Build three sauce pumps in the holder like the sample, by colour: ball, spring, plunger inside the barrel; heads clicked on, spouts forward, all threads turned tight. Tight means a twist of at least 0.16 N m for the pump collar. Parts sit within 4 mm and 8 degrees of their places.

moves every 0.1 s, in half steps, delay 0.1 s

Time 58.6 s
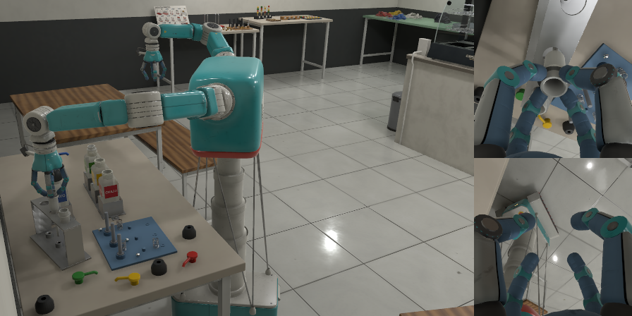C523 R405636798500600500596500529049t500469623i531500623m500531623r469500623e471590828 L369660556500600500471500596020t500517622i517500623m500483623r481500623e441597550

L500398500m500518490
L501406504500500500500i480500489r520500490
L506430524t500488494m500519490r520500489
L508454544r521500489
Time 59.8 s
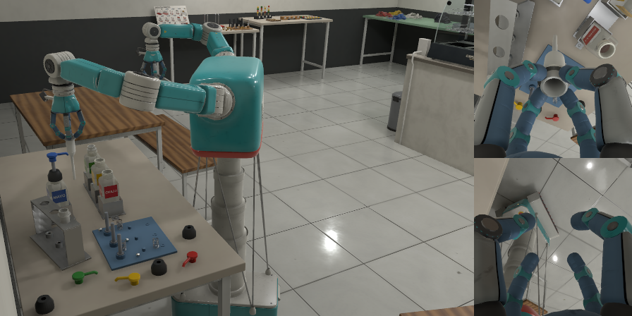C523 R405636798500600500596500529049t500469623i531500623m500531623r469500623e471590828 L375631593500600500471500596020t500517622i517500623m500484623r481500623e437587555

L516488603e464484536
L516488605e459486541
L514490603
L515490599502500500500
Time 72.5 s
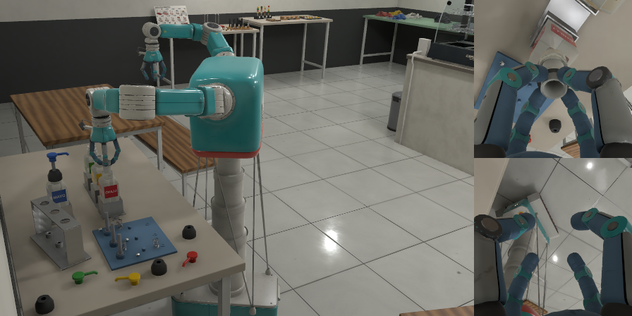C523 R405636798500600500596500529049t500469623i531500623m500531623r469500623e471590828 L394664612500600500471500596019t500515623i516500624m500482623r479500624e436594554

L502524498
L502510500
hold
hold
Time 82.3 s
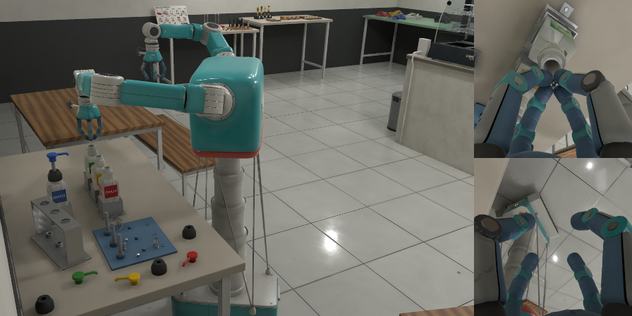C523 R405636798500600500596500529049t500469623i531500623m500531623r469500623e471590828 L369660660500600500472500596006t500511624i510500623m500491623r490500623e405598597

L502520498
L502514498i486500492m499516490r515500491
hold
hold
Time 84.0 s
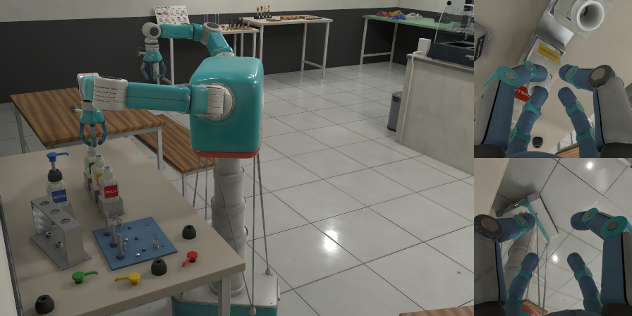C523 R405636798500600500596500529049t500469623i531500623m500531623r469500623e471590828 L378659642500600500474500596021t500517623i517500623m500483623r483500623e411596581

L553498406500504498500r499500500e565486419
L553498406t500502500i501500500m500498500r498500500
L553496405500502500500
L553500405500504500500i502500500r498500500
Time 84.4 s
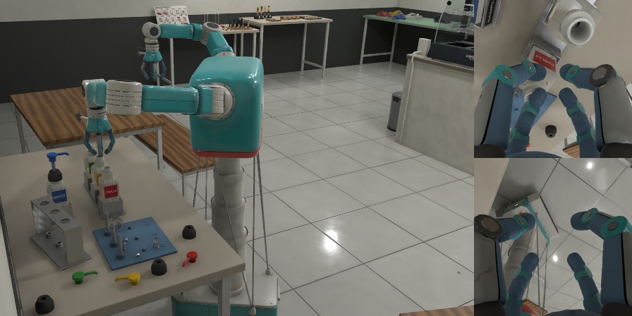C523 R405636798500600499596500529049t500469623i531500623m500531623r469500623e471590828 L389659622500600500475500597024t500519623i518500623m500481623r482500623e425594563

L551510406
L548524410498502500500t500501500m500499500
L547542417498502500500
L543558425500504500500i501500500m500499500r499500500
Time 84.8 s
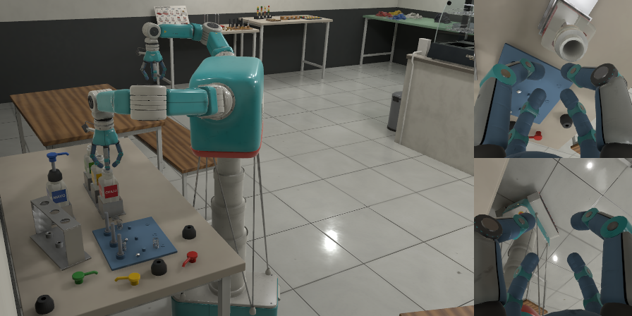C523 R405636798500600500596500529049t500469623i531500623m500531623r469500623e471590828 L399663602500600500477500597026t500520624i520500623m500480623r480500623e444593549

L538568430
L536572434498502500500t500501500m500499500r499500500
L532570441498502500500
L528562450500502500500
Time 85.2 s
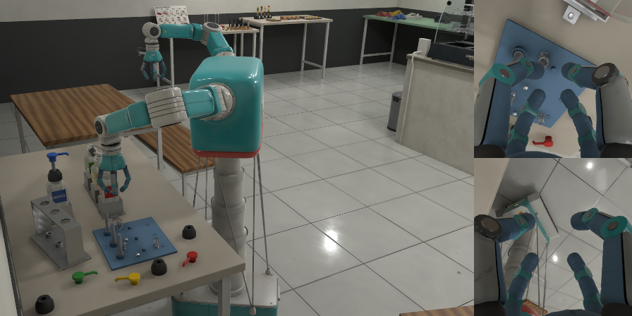C523 R405636798500600500596500529049t500469623i531500623m500531623r469500623e471590828 L407678587500600500479500598028t500521624i521500623m500479623r479500623e457594544

L518548469
L507532487
L501514496
L502502500
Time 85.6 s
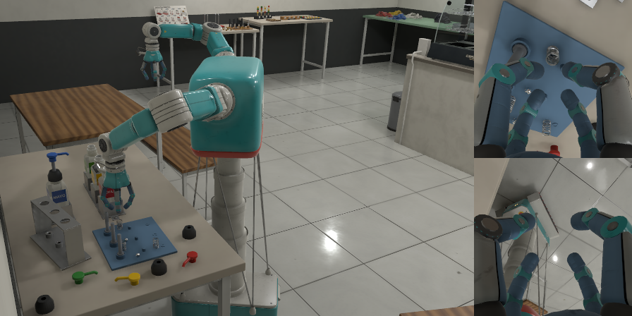C523 R405636798500600500596500529049t500469623i531500623m500531623r469500623e471590828 L410688581500600500480500598029t500521624i521500623m500479623r479500623e459596542

L502498500
hold
L500500500
L500510502
L500524502
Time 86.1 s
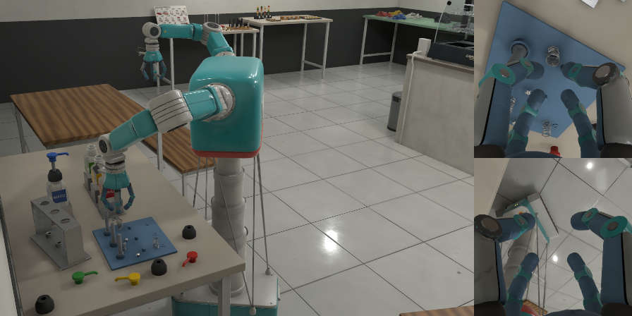C523 R405636798500600500596500529049t500469623i531500623m500531623r469500623e471590828 L410688581500600500480500598029t500521624i521500623m500479623r479500623e459597542

L500540500
L498548500t500495500i496500500m500505500r504500500e472520507
L500542500t500494500m500506500r505500500
L500530500t500494500i496500500r505500500
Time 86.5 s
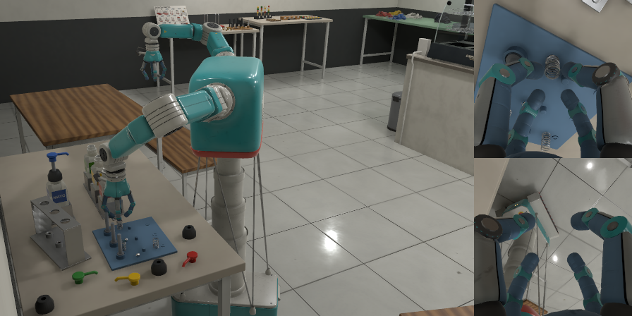C523 R405636798500600500596500529049t500469623i531500623m500531623r469500623e471590828 L410697581500600500480500598027t500520624i520500623m500480623r479500623e455600543

L502516500t500494500i495500500m500506500r505500500
Lt500494500i495500500m500506500r505500500
Lt500494500i495500500m500506500r506500500
Lt500500499i497500500m500501499r506500500
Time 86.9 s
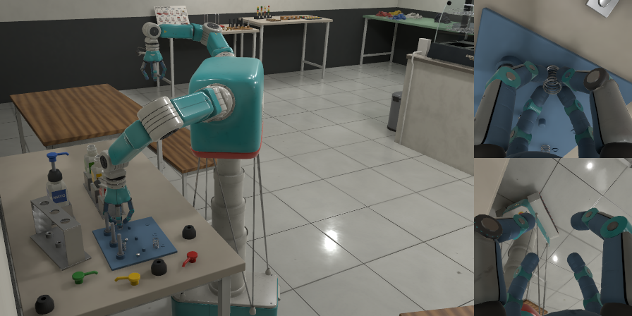C523 R405636798500600500596500529049t500469623i531500623m500531623r469500623e471590828 L410701582500600500480500598015t500513624i515500623m500485624r485500623e452602544

Lt500496498i496500498m500507497r504500498
L500498498t500491495i490500495m500513493r509500494
L500496498t500487494i485500492m500518491r514500491
L502486500t500487493i485500491m500518490r515500491
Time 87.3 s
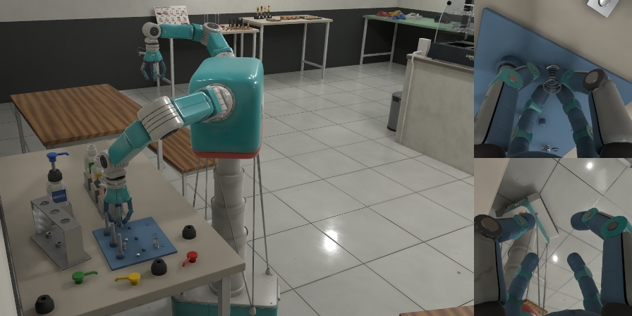C523 R405636798500600500596500529049t500469623i531500623m500531623r469500623e471590828 L410701581500600500480500598013t500513624i514500623m500486624r487500624e453602544

L502470500r514500492
L500444502i485500492
L496422507t500489494
L487410524
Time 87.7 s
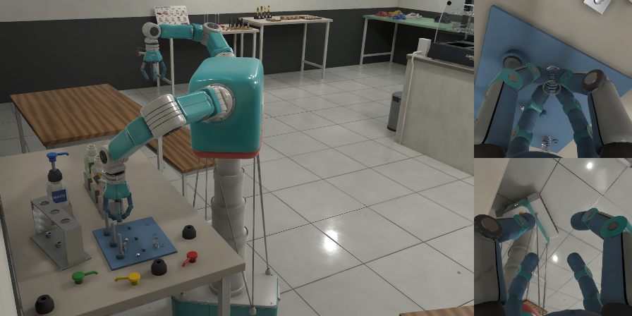C523 R405636798500600500596500529049t500469623i531500623m500531623r469500623e471590828 L410695581500600500480500598012t500512623i514500623m500486624r488500623e455599543

L477406542
L471408555
L467414563
L467418565
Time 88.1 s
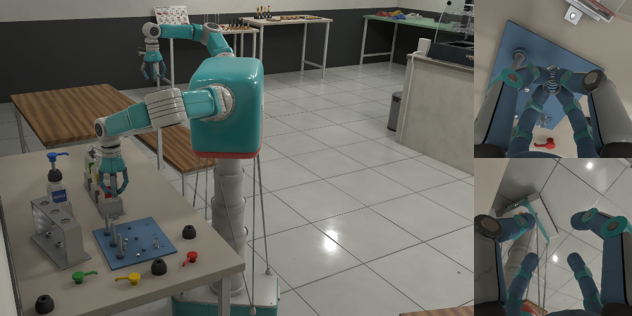C523 R405636798500600500596500529049t500469623i531500623m500531623r469500623e471590828 L405675589500600500480500598012t500512623i514500623m500486624r488500623e456595544

L464422568e444482528
L461434576
L455450585
L452468590
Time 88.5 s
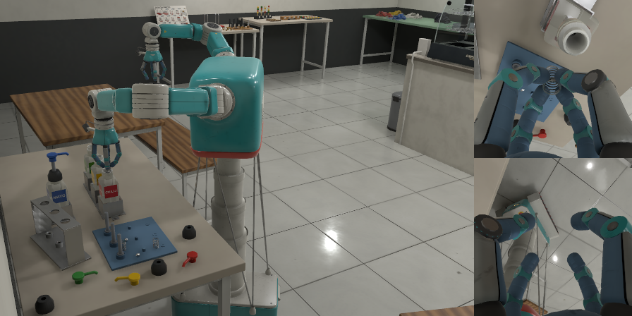C523 R405636798500600500596500529049t500469623i531500623m500531623r469500623e471590828 L398659604500600500480500598012t500512623i514500623m500486624r488500623e443592550

L451480594
L450488596
L450488596
L450488596
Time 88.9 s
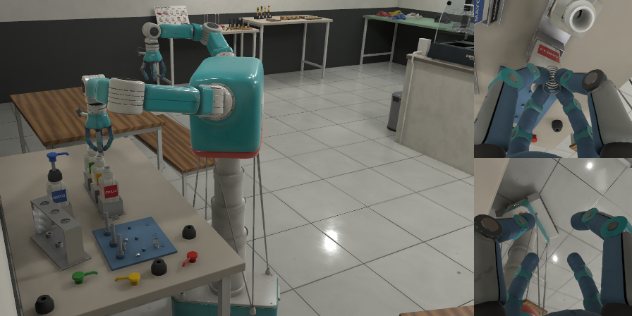C523 R405636798500600500596500529049t500469623i531500623m500531623r469500623e471590828 L387655625500600500480500598012t500512623i514500623m500486624r488500623e425593564

L450488596e438500588
L451488594e445500591
L454488591e453500593
L460496578
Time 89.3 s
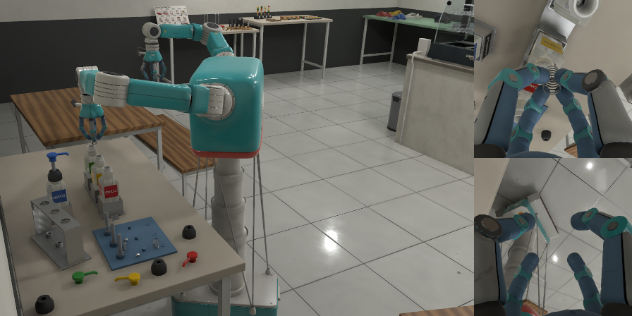C523 R405636798500600500596500529049t500469623i531500623m500531623r469500623e471590828 L376652646501600499480501598012t500512623i514500623m500486624r488500623e411593583

L470504559
L483516533
L493520513
L500514502
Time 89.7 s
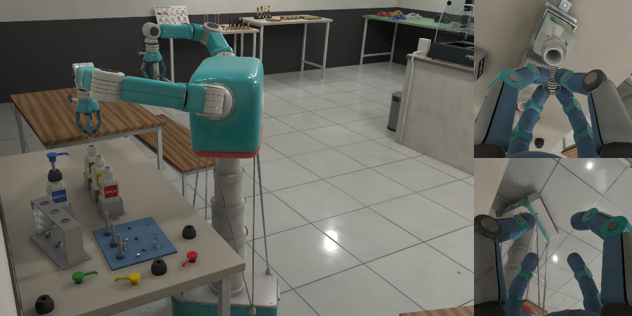C523 R405636798500600500596500529049t500469623i531500623m500531623r469500623e471590828 L369654659501600500480501598012t500512623i514500623m500486624r488500623e405595597

hold
hold
hold
L502504500
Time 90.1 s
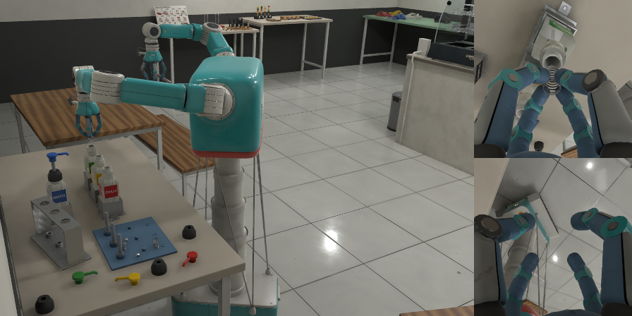C523 R405636798500600500596500529049t500469623i531500623m500531623r469500623e471590828 L369656660500600500480500598012t500512623i514500623m500486624r488500623e405596597

L504514501
L504520501
L502522498i485499492m501518490r513499493
L502522498
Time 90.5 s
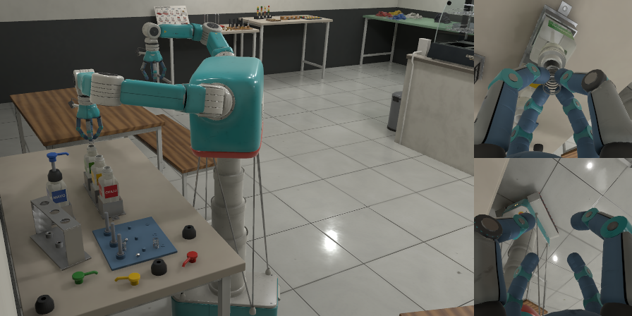C523 R405636798500600500596500529049t500469623i531500623m500531623r469500623e471590828 L369660660500600500480500598012t500512623i514500623m500486624r488500623e405597597

L502520498
L502516500
L502512500
L502506500i485499492m501518490r513499493
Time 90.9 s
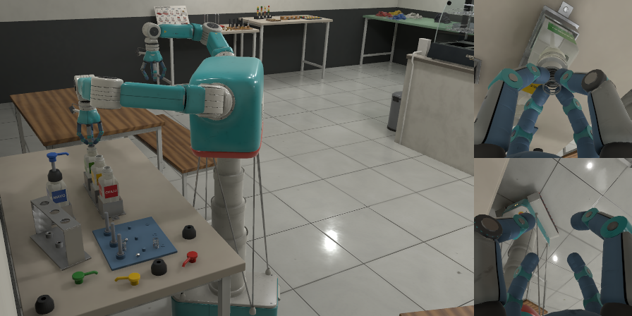C523 R405636798500600500596500529049t500469623i531500623m500531623r469500623e471590828 L369664660500600500480500598012t500512623i514500623m500486624r488500623e404600597

Li485499492m501518490r513499493
Li485499492m501518490r513499493
Li485499492m501518490r513499493
Li485499492m501518490r513499493
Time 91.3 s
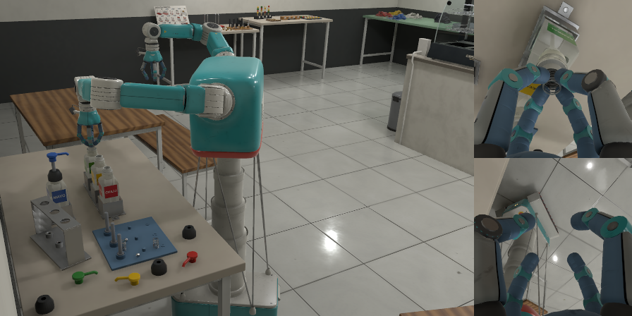C523 R405636798500600500596500529049t500469623i531500623m500531623r469500623e471590828 L369665660500600500480500598012t500512623i514500623m500486624r488500623e404601597

Li485499492m501518490r513499493
Li485499492m501518490r513499493
Li485499492m501519490r513499493
Li485499492m501519490r513499493
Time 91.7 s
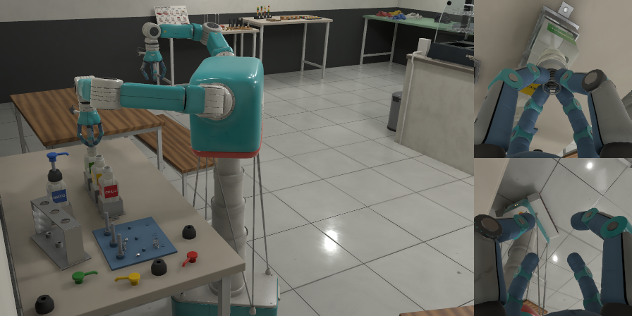C523 R405636798500600500596500529049t500469623i531500623m500531623r469500623e471590828 L369665660500600500480500598012t500512623i514500623m500486624r488500623e404601597

Li486499492m501518490r513499493
L500498500500502500500t500495498i493499497m501509496r506499497
Lt500501500i501500500m500499500r499500500
Lt500502500i502500500m500498500r498500500
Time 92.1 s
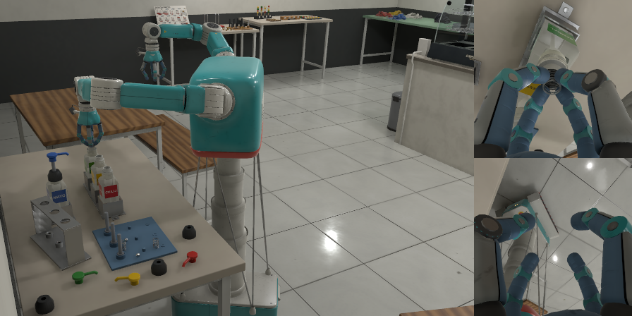C523 R405636798500600500596500529049t500469623i531500623m500531623r469500623e471590828 L369665660500600500481500598013t500512624i514500623m500486624r487500623e404601597

L502496498t500503500i503500500m500497500r497500500
L502488498t500503500i503500500m500496500r497500500
L503476496t500505500i505500500m500496500r496500500
L509470483t500504499i502500500m500497499
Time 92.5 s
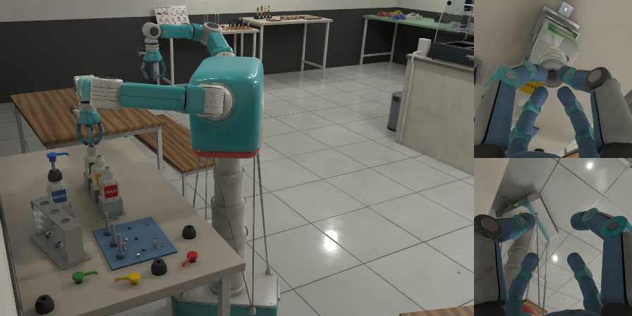C523 R405636798500600500596500529049t500469623i531500623m500531623r469500623e471590828 L369664660500600500481500598020t500516624i517500623m500483624r484500623e404600597

L518470463m500499499
L528478438
L537488416
L542498402
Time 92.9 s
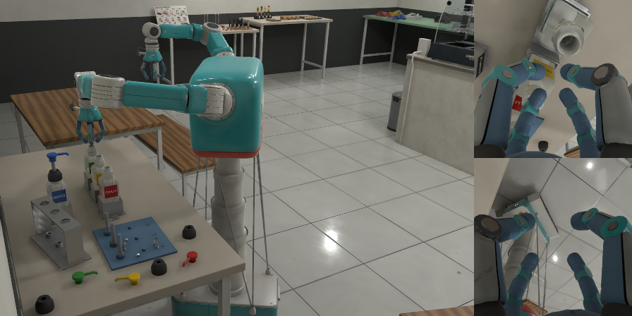C523 R405636798500600500596500529049t500469623i531500623m500531623r469500623e471590828 L373659650500600500481500598024t500519623i519500623m500481623r482500623e408597589

L545500397
L544498399
L544498399e568486422
L544500399
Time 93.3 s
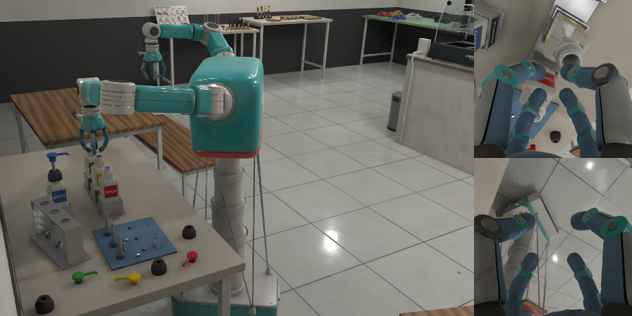C523 R405636798500600499596500529049t500469623i531500623m500531623r469500623e471590828 L382659627500600500481500598024t500519623i519500623m500481623r481500623e419596569

L544502401
L542508398t500499500
L542514400
L542522402
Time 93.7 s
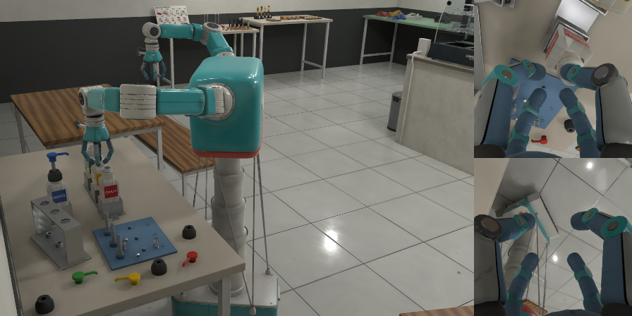C523 R405636798500600500596500529049t500469623i531500623m500531623r469500623e471590828 L391661605500600500481500598024t500519623i519500623m500481623r481500623e437594554

L542528402
L542530402
L544532403
L544532403
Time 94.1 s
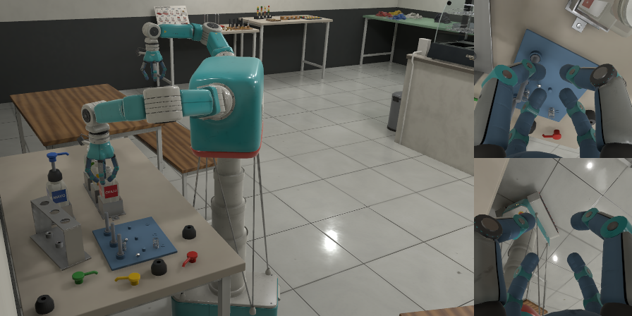C523 R405636798500600500596500529049t500469623i531500623m500531623r469500623e471590828 L399667584500600500481500598024t500518623i519500623m500481623r481500623e454593545

L542530402
L538530410
L534526419
L526524442
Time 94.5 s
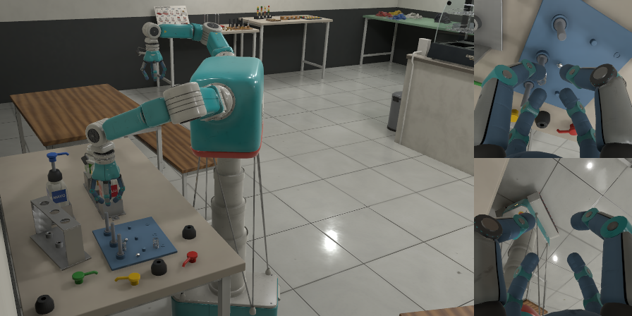C523 R405636798500600500596500529049t500469623i531500623m500531623r469500623e471590828 L408675564500600500481500598024t500518623i519500623m500481623r481500623e469591542

L514522470
L506518489
hold
hold
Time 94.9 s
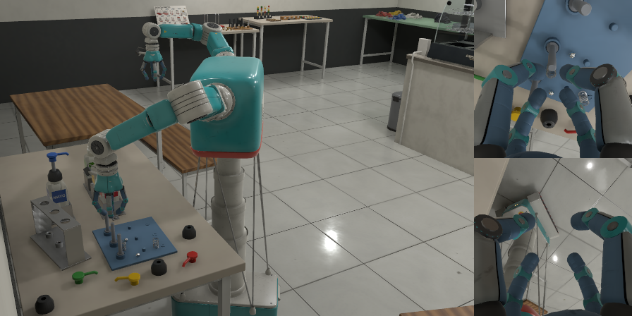C523 R405636798500600500596500529049t500469623i531500623m500531623r469500623e471590828 L410679558500600500481500598024t500518623i519500623m500481623r481500623e472590542

hold
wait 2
L498498502
hold
hold
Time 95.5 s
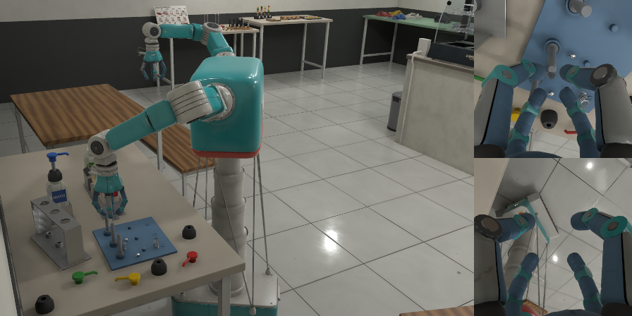C523 R405636798500600500596500529049t500469623i531500623m500531623r469500623e471590828 L410679558500600500481500598024t500518623i519500623m500481623r481500623e472590542

L502498500
L504508499
L505520497500500498500
L503532496
L503538496t500496500i496500500m500504500r504500500
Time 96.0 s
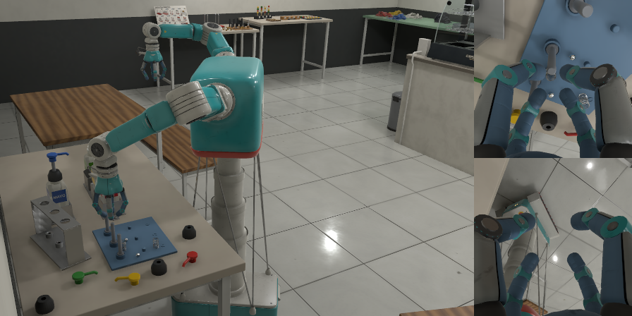C523 R405636798500600500596500529049t500469623i531500623m500531623r469500623e471590828 L410682558500600500481500598024t500518623i519500623m500481623r481500623e471591542

L504536499i495500500m500505500r505500500
L502526498t500495500m500505500r505500500
L502512500t500495500i495500500m500505500r505500500
Lt500496500i495500500m500505500r505500500
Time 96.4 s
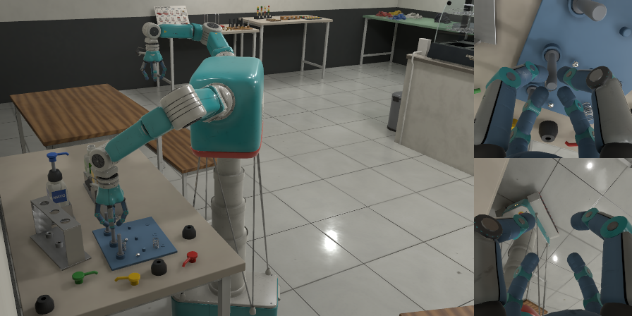C523 R405636798500600500596500529049t500469623i531500623m500531623r469500623e471590828 L411689557501600500481500598016t500514623i515500623m500485623r485500623e467594541

L502498500t500495500i495500500m500505500r505500500
Lt500495500i495500500m500506500r506500500
Lt500501500i499500500m500501500r506500500
Lt500497498i495500497m500506497r505500497
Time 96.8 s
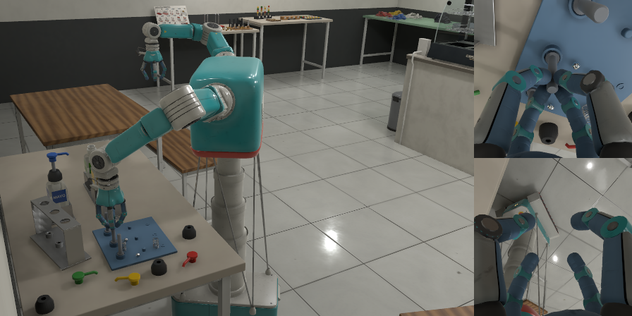C523 R405636798500600500596500529049t500469623i531500623m500531623r469500623e471590828 L411690558501600500481500598008t500510624i511500624m500488624r489500624e467594541

L502496500t500493495i489500493m500512493r510500493
L500486500t500490494i485500491m500515491r513500491
L500470500t500493496i489500494m500511494r510500494
L496446507m500511494r510500494
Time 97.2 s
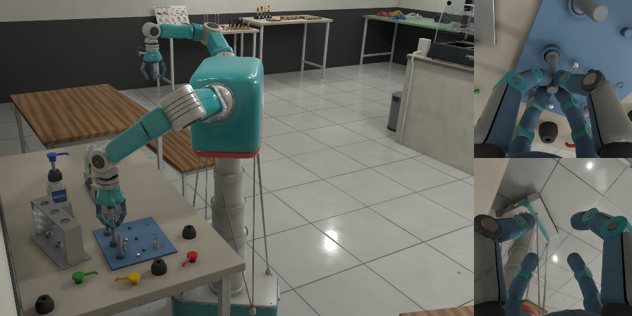C523 R405636798500600500596500529049t500469623i531500623m500531623r469500623e471590828 L411689557501600500481500598006t500509623i510500623m500490623r491500623e468593541

L493426517i489500494r511500494
L484416538m500512494
L476416559t500493496m500512493
L469424573i488500494
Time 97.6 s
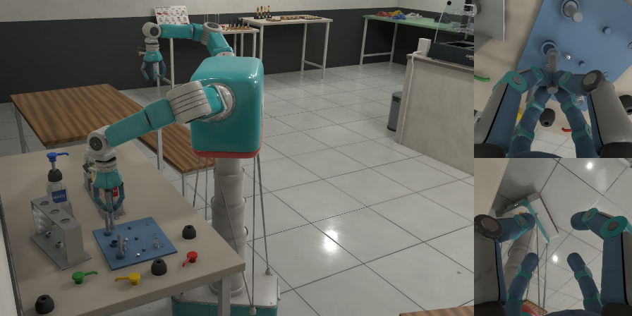C523 R405636798500600500596500529049t500469623i531500623m500531623r469500623e471590828 L409675562500600500481500598006t500509622i510500623m500490623r491500623e471590542

L465434583500498500500t500492496m500513493r512500493
L462440588e441502511
L462442590i487500493
L461442592r513500493
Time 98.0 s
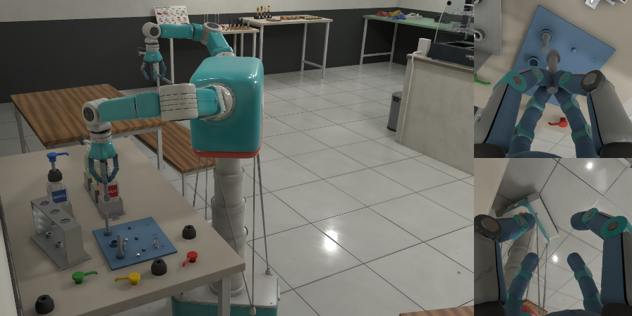C523 R405636798500600500596500529049t500469623i531500623m500531623r469500623e471590828 L402660579501600500480500598006t500509623i510500623m500490623r491500623e463590543

L461448592m500514492
L461452592t500491495i486500492
L461458594
L458468598r514500492e417492551
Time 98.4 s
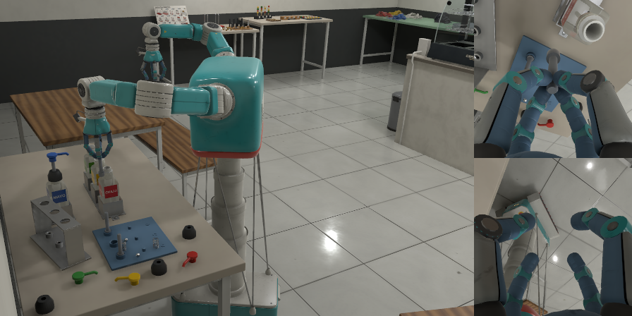C523 R405636798500600500596500529049t500469623i531500623m500531623r469500623e471590828 L394649599501600500480501598006t500509623i510500623m500490623r491500623e446590549

L458478602m500515491e414492563
L458486602i485500492e419496568
L460490602502500502500
L460490602
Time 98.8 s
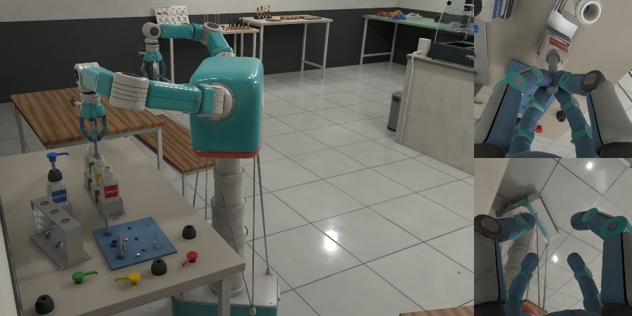C523 R405636798500600500596500529049t500469623i531500623m500531623r469500623e471590828 L385644621501600500480501598006t500509623i510500623m500490623r491500623e427589562

L458490602
L457490604
L460490600
L465492587
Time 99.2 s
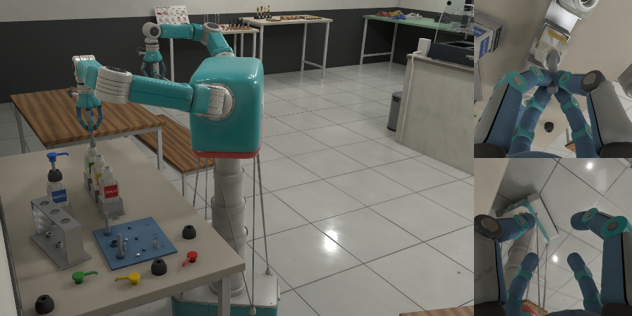C523 R405636798500600500596500529049t500469623i531500623m500531623r469500623e471590828 L375643643501600500480500598006t500509623i510500623m500490623r491500623e413589581

L472496570
L483506544
L492514521
L499512506
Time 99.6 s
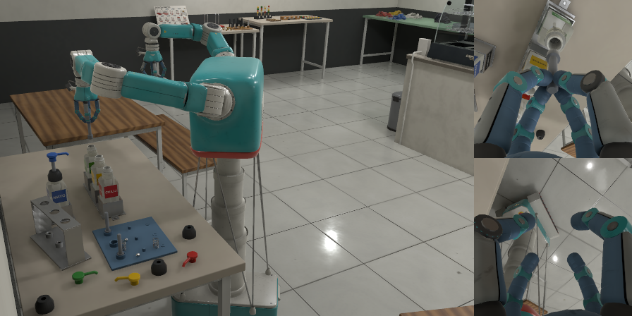C523 R405636798500600500596500529049t500469623i531500623m500531623r469500623e471590828 L369643659500600500480500598006t500509623i510500623m500490623r491500623e407590596

hold
hold
hold
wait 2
L502496498
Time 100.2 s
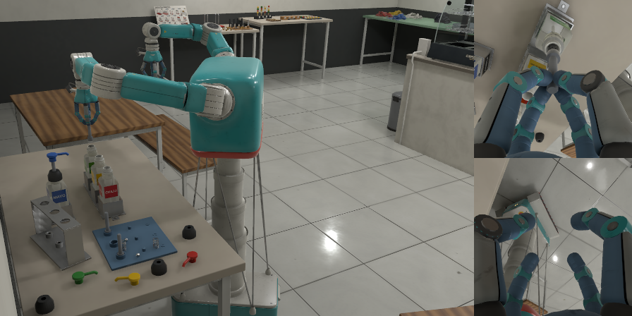C523 R405636798500600500596500529049t500469623i531500623m500531623r469500623e471590828 L369644659500600500480500598006t500509623i510500623m500490623r491500623e406591597

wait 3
L502508500498500500500
L504522501496500499500
L502528500
L502528500498500500500i485501491r514501491
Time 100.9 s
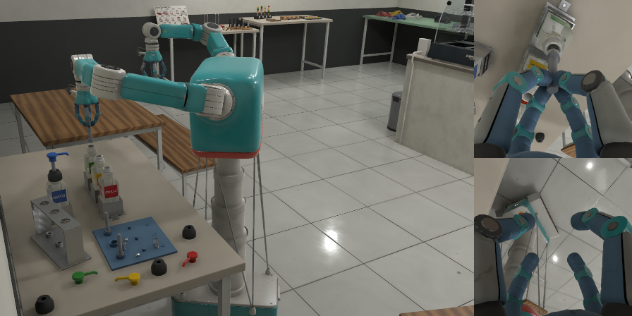C523 R405636798500600500596500529049t500469623i531500623m500531623r469500623e471590828 L369647659501600499480501598006t500509623i510500623m500490623r491500623e406592597

L502526500i485501491r514501491e497506504
L504526501i485501491r514501491
L502520500i485501492m501515492r514501492
L502518498i485501492m501515492r514501492
